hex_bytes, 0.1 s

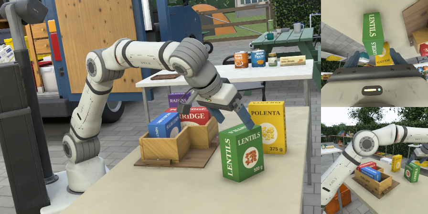R 152 290 966, 46 82 34, -59 -1 80, 90. Base. Camera 442, -3 23 97, 99 12 0

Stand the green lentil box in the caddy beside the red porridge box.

80C7FD85B8107DB7F52E5800800800
